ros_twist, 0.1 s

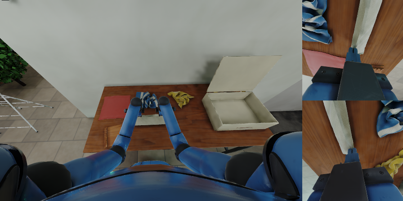R 522 -102 109, 12 0 -99, 99 0 12, 2. L 522 78 108, 12 0 -99, -99 0 -12, 3. Base. Camera 104 -3 874, 60 -2 -80, -4 -100 0

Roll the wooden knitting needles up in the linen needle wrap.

right_twist: {linear: {x: 0.087, y: 0.002, z: -0.076}, angular: {x: 0.00, y: 0.18, z: 0.00}}
right_gripper: {position: 0.001}
left_twist: {linear: {x: 0.090, y: 0.001, z: -0.077}, angular: {x: 0.01, y: 0.17, z: -0.01}}
left_gripper: {position: 0.006}
cmd_vel: {linear: {x: 0.000, y: 0.000}, angular: {z: 0.00}}
